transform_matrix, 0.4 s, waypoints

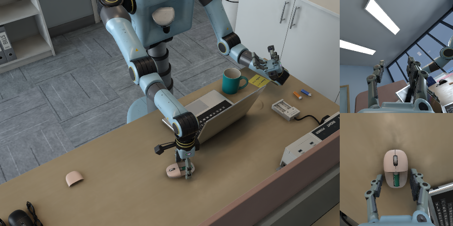R 683 -320 16, 0 0 -100, -95 32 0, 68. L 567 137 255, 2 -65 76, -66 -58 -47, 56. Camera 1274 -764 1022, -60 39 -70, 56 82 -2
right matrix: -0.318 -0.948 -0.003 0.683 -0.948 0.318 -0.001 -0.320 0.001 0.002 -1.000 0.016; gripper: 0.068
left matrix: -0.748 -0.663 0.023 0.567 0.493 -0.578 -0.650 0.137 0.444 -0.475 0.760 0.255; gripper: 0.056

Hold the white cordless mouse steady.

right matrix: -0.314 -0.949 -0.004 0.682 -0.949 0.314 0.000 -0.320 0.001 0.003 -1.000 0.016; gripper: 0.047
